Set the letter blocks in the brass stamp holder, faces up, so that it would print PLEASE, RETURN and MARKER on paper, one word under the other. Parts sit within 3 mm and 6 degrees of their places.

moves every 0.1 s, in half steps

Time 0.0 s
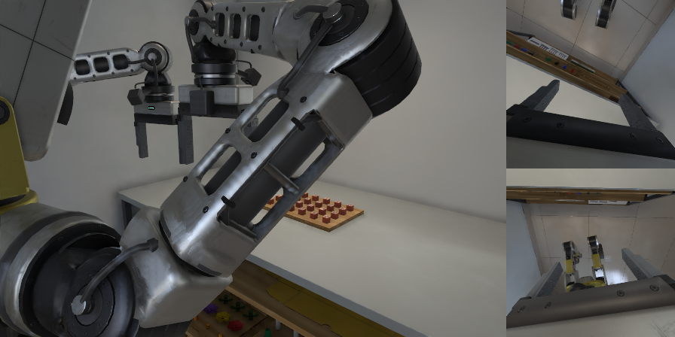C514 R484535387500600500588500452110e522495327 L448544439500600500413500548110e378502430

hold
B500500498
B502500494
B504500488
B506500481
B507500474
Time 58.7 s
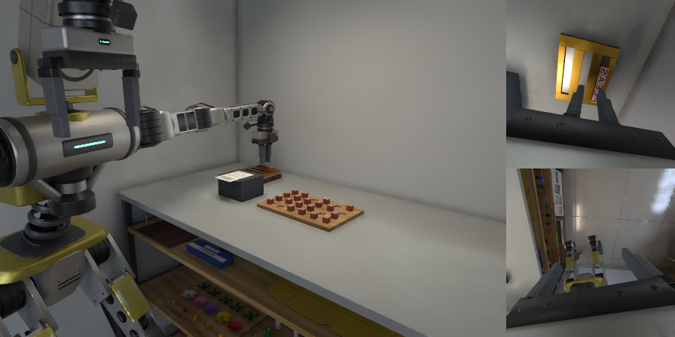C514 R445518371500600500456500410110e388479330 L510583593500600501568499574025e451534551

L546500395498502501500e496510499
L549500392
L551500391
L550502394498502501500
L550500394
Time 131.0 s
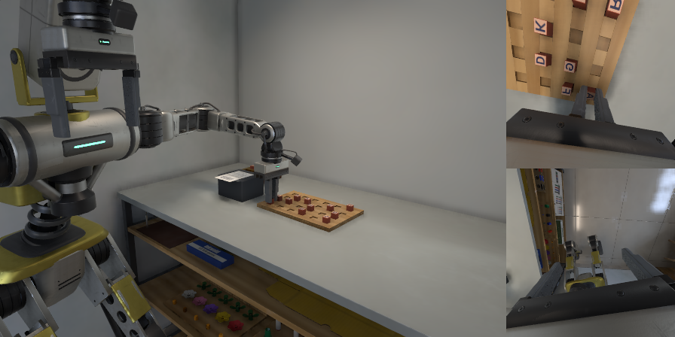C514 R445518371500600500456500410110e388478331 L513593508500600500429500429015e454533550

L499450503500494500500
L497442511500484500500
L498440526500468500500
L496442539501452502500
L492448553501436502500e478506505
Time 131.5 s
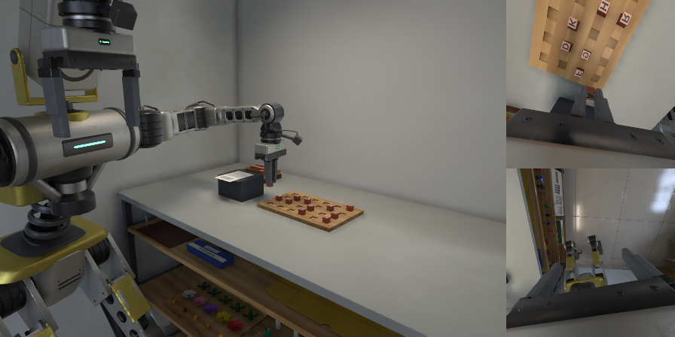C514 R445518371500600500456500410110e388478331 L512580512500600500442500418015e451532551

L491456564500424500500e473510507
L490470568500416500500e470508510
L491486570500414500500e471506507
L491496570503414501500e471508507
L491500570503414501500
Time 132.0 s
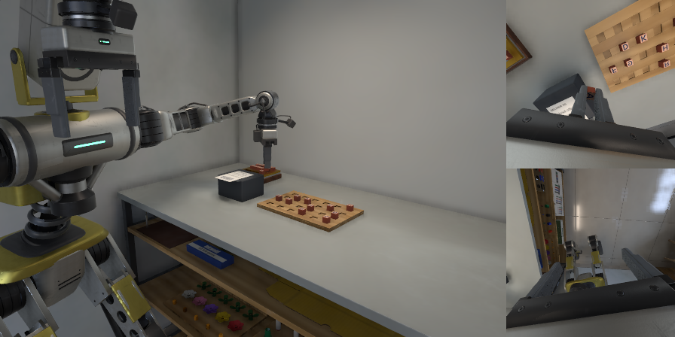C514 R445518371500600500456500410110e387478331 L510572531500600500519500402015e443535553

L491500570500414500500
L491500570500414500500
L491500570502414499500
L491500570502414499500
L491500570500414500500
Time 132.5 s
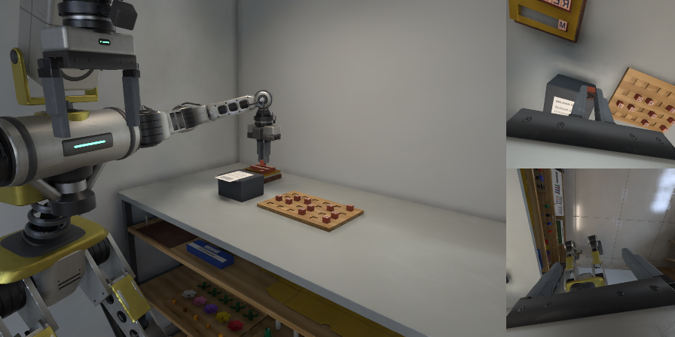C514 R445518371500600500456500410110e388478331 L507572550500600500584500446015e437534554

L491500570500414500500
Re501500502 L490500568500414500500e490480501
L490500568502416499500
L491500570502416499500
L491500570500414500500
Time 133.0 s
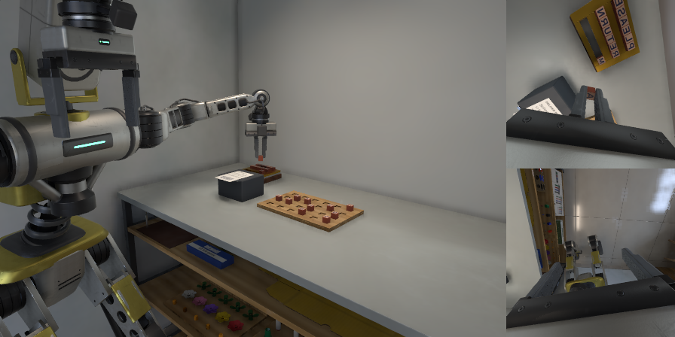C514 R445518371500600500456500410110e387478331 L505572567500600500599500514015e435531554

L492510566500420500500
L492526555502430499500e504506501
L494538542502448499500
L496544528500466500500
L497538518500480500500
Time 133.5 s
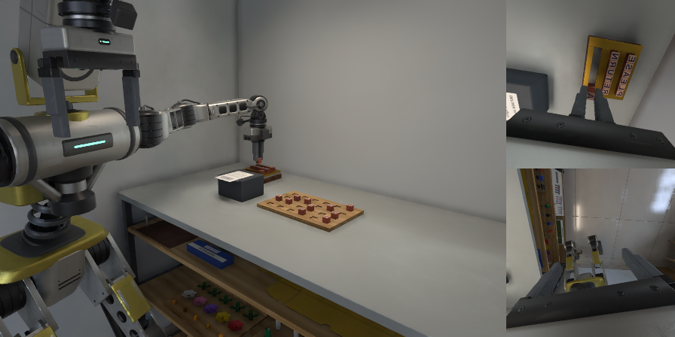C514 R445518371500600500456500410110e387478331 L503578581500600500572500569015e437531554

L499524509500490500500
L499512503500496500500
L500508500
L502506499
L500504500
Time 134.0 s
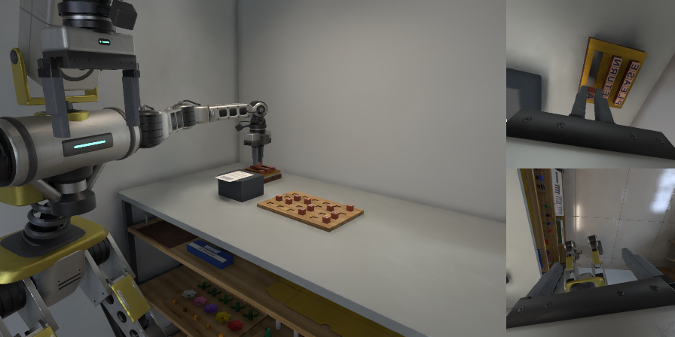C514 R445518371500600500456500410110e387478331 L503583583500600500567500574015e437532554

hold
hold
hold
L500510500
L500520500
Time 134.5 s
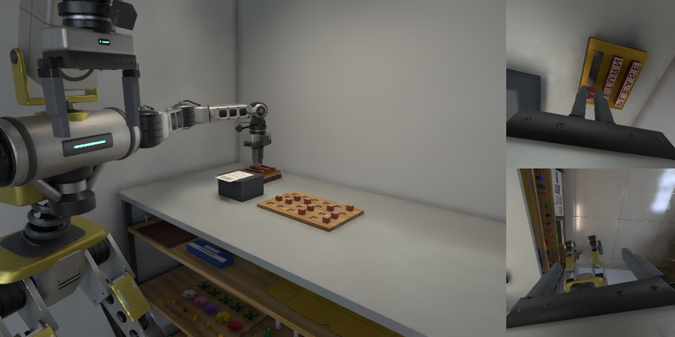C514 R445518371500600500456500410110e387478331 L503585583500600500567500574015e437532554

L500522500
L500518500
L501514497
L503510497
L503508497
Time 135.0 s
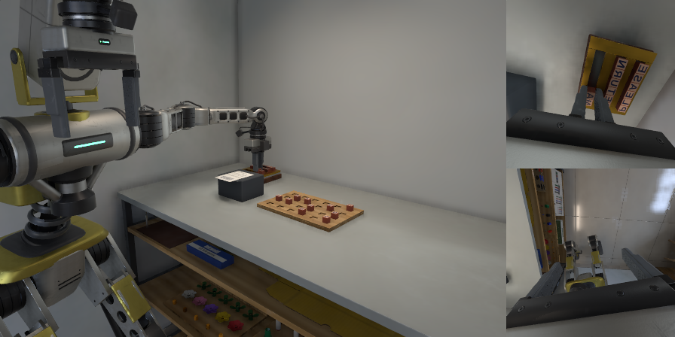C514 R445518371500600500456500410110e387478331 L503589583500600500567500574015e437532554

L502508499
hold
hold
hold
L500500500500500500510
hold
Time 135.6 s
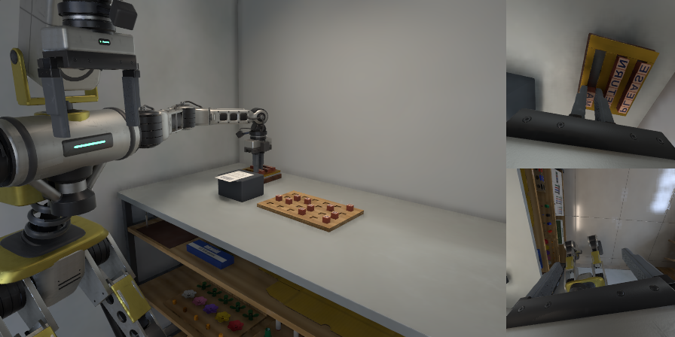C514 R445518371500600500456500410110e387478331 L503590583500600500567500574023e437532554

hold
hold
L500490500
L499472498
L504464492500504500500
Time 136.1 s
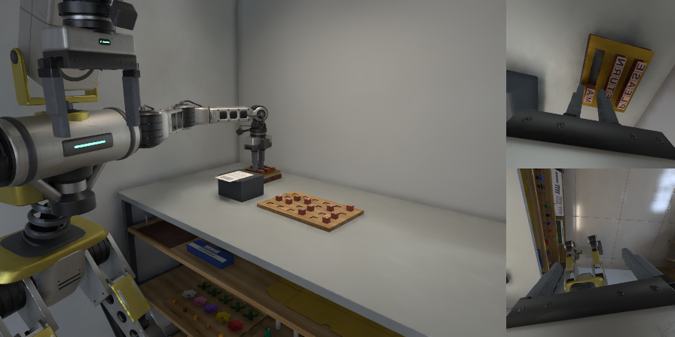C514 R445518371500600500456500410110e387478331 L503586582500600500567500574025e437532554

L515472481502510499500e506500500
L530484461502520499500e516504499
L544494442502530499500e526504496
L559498422502540499500e536500493
L571500408502548499500e551500488
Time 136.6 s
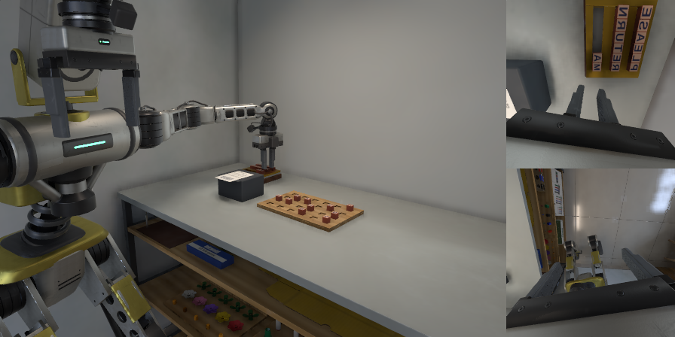C514 R445518371500600500456500410110e387478331 L514583568501600502584498554025e442532553

L577500400502554499500
L578502395502554499500
L578500395502554499500
L578500397504554499500
L578500397504554499500
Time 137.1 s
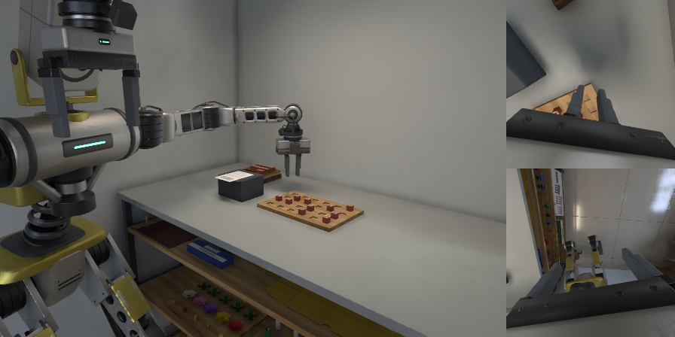C514 R445518371500600500456500410110e387478331 L533583543502600503599497511025e460532547

L578500397504554499500
L578500395502554499500e581500445
L578500397504552499500e582496434
L578500397504552499500e581496424
L578500397504554501500e579498412
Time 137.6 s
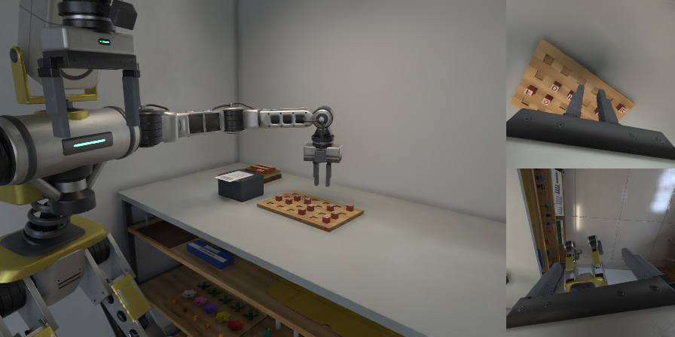C514 R445518371500600500456500410110e387478331 L556583513504600505591498458025e482532530

L574504403504550501500e569500407
L563510415504544499500e557502410
L549514436504534499500e542504421
L534518456502524499500e527504441
L521520474502514499500
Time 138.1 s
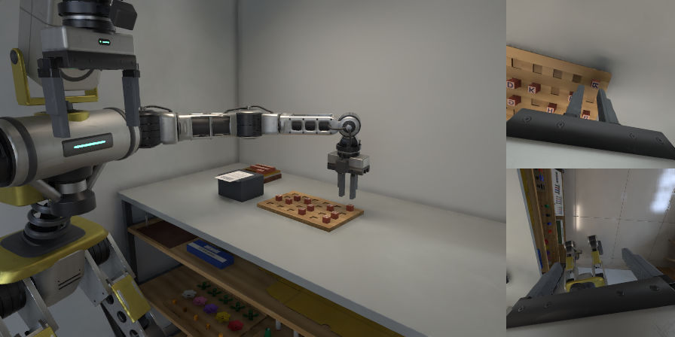C514 R445518371500600500456500410110e387478331 L569586494505600506572500431025e495533507

L513516488
L504510494499502498500
L501508497500502500500
hold
L500502500
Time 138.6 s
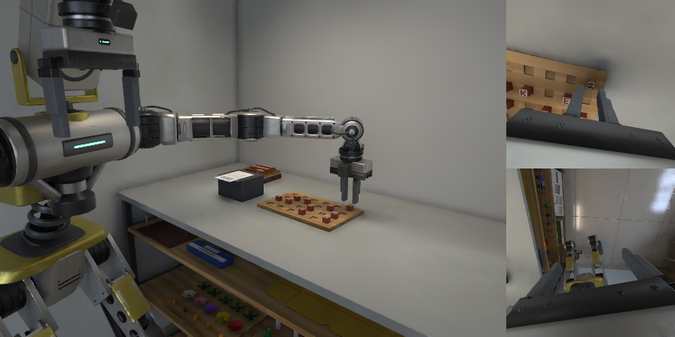C514 R445518371500600500456500410110e387478331 L571589493506600506571500429025e497534504

hold
hold
hold
L501512502
L499524504
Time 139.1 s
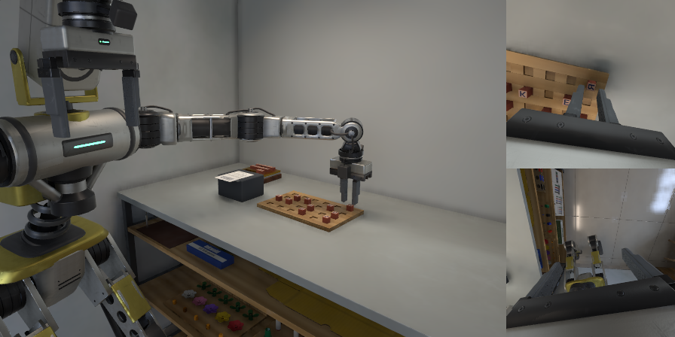C514 R445518371500600500456500410110e387478331 L570590494506600506571501429025e497534504

L501526502
L501520502
L500512500
hold
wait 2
L500500500500500500475
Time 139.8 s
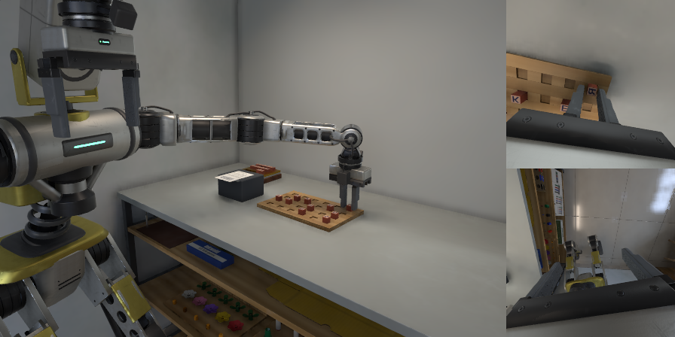C514 R445518371500600500456500410110e387478331 L570594494506600506571500429025e497536504

hold
hold
hold
L500490500
L500468500
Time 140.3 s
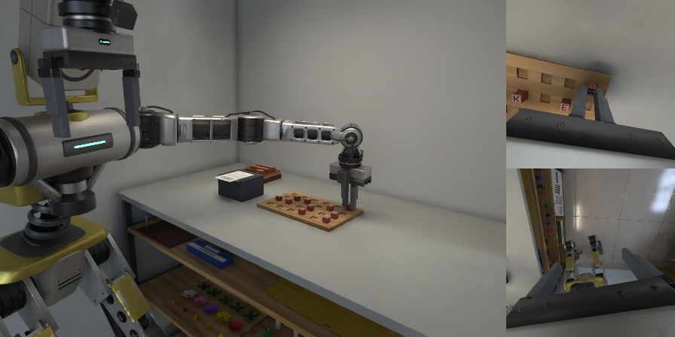C514 R445518371500600500456500410110e387478331 L571593494506600506571500429015e497536504

L496452508500502500500
L487450517500508500500
L474458536500516500500
L459468555499526503500
L443480573499534503500
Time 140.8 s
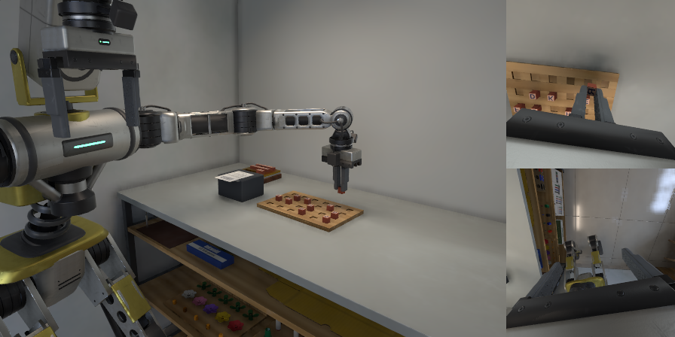C514 R445518371500600500456500410110e387478331 L564582503506600505559501420015e492531515

L433490585499540503500
L427496593499544503500
L425500595499546503500
L425502595499546503500
L425500595499546503500
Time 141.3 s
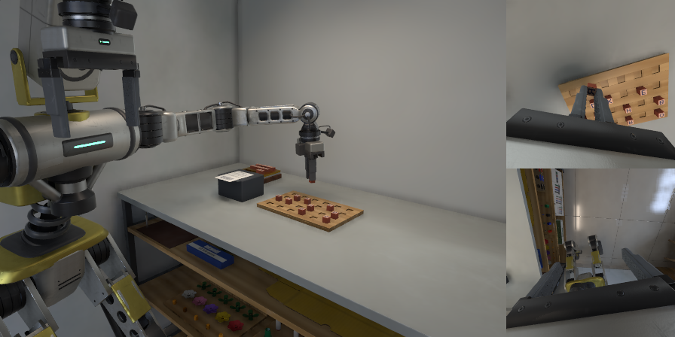C514 R445518371500600500456500410110e387478331 L546581525507600502526500404015e472532539

L425500595499546503500
L425500595500546500500
L428500596500546500500
L428500596500546500500e428502531
L425500595498546501500e433506526
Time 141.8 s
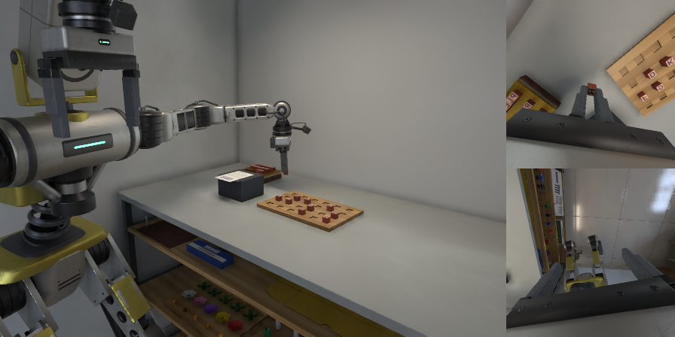C514 R445518371500600500456500410110e387478331 L525581553507600499480500402015e451532551

L425500595500546500500e435506521
L425500595500546500500e442502516
L425500595500546500500e450504508
L432500589499542498500e458504507
L441500578499538498500e468502504
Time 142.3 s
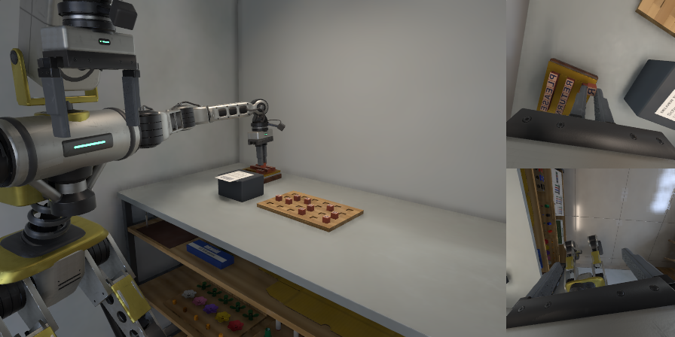C514 R445518371500600500456500410110e387478331 L506581578507600495443499418015e436533554

L456502558500530500500e479500500
L470502539502520499500
L484504522502510499500
L491508511500504500500
L497510503500502500500
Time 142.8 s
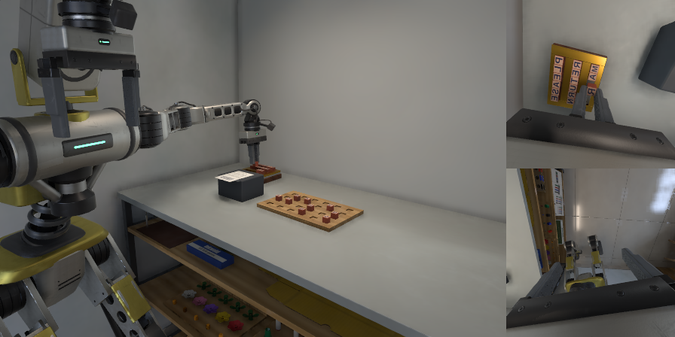C514 R445518371500600500456500410110e387478331 L500582586506600494433500426015e433533555

L500508500
L500506500
hold
L500502500
hold
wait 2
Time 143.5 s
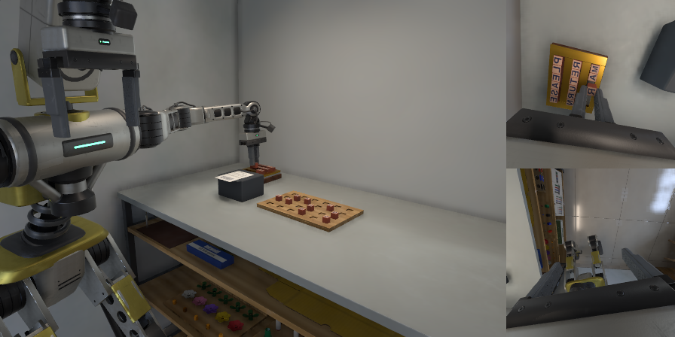C514 R445518371500600500456500410110e387478331 L500583586507600494433500426015e433533555

L500510500
L501520502
L501522502
L502518499
L503514497
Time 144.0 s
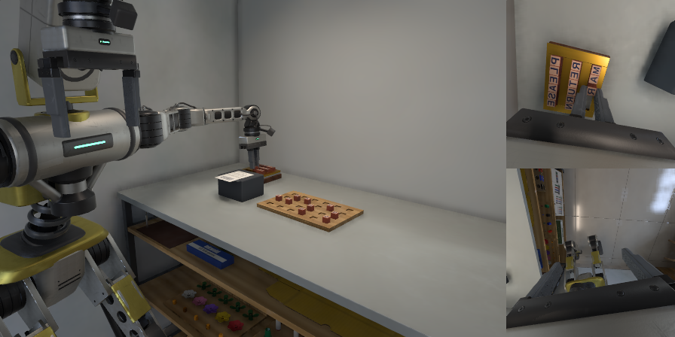C514 R445518371500600500456500410110e387478331 L500587586506600494433500426015e433534555

L505510496
L503508497
L501508497
hold
hold
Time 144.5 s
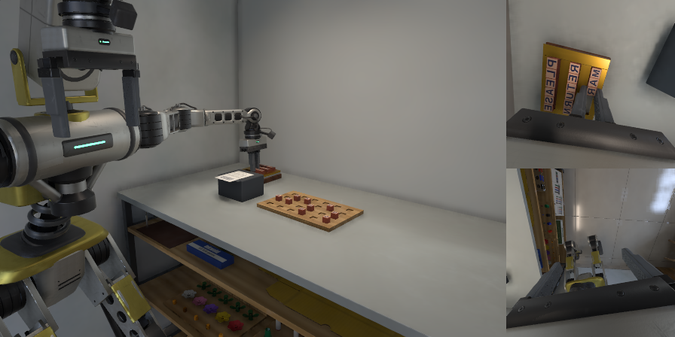C514 R445518371500600500456500410110e387478331 L500589585506600494433500426015e433534555

hold
L502500499500500500510
hold
hold
hold
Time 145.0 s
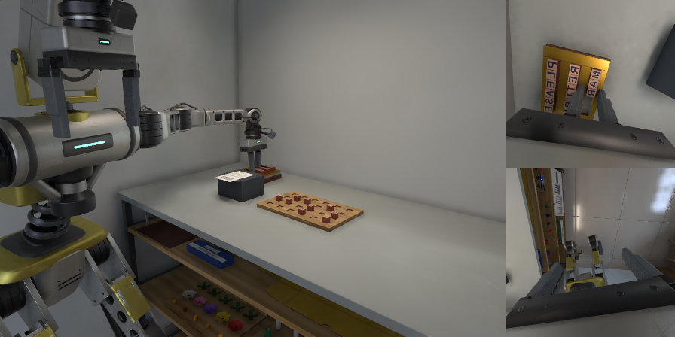C514 R445518371500600500456500410110e387478331 L501589585506600495433500426025e433534555

L498490501
L498472501
L503466495
L511472482
L521484462501502502500e508504498
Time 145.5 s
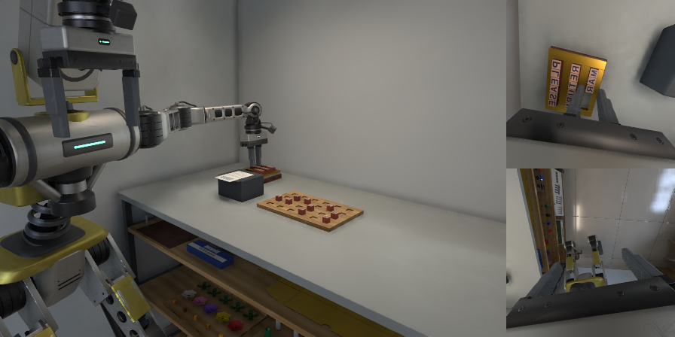C514 R445518371500600500456500410110e387478331 L501584584506600495433500426025e433533555

L532494442
L543500423503502501500
L551500408
L554500401501502504500
L556500398501502504500
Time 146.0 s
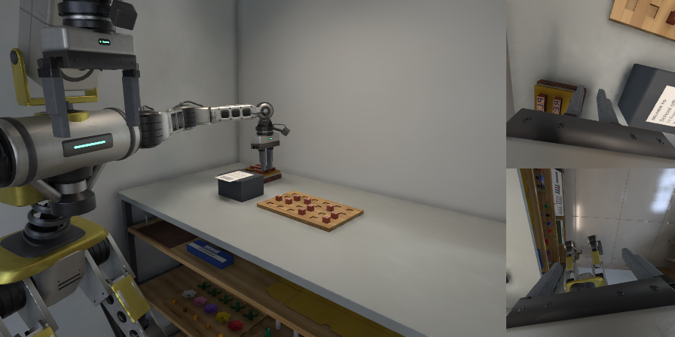C514 R445518371500600500456500410110e387478331 L513583563504600496432500427025e439532554

L557500396
L555500396503502501500
L556500398
L556500398501502502500
L556500398501502504500
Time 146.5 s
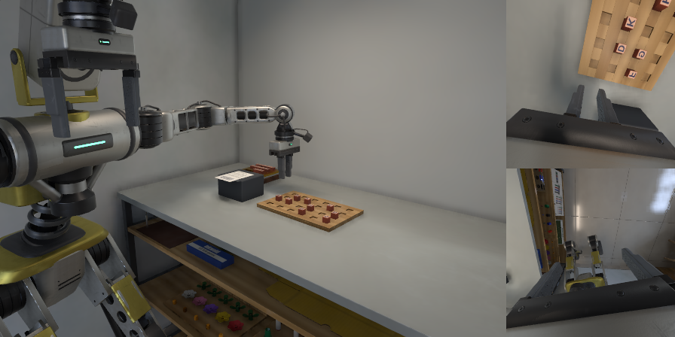C514 R445518371500600500456500410110e387478331 L526583538503600498431501428025e455532549

L556500398
L554504405503502501500
L545510416503502501500
Re502500499 L534516437e547496464
L524520457
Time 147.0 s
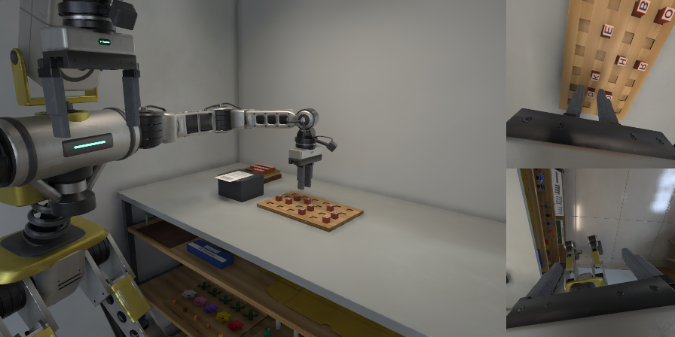C514 R445518371500600500456500410110e387478331 L540585512500600500430500429025e473532538

L517518474
L508516485
L503510495
L500508500
hold
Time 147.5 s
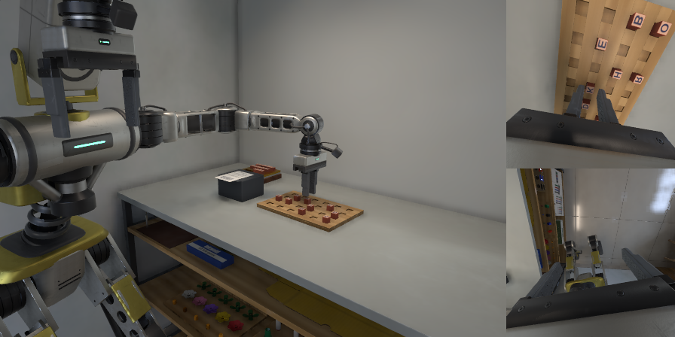C514 R445518371500600500456500410110e388478331 L542589508500600500430500429025e476532536

hold
hold
L500512500
L500524500
L498528501
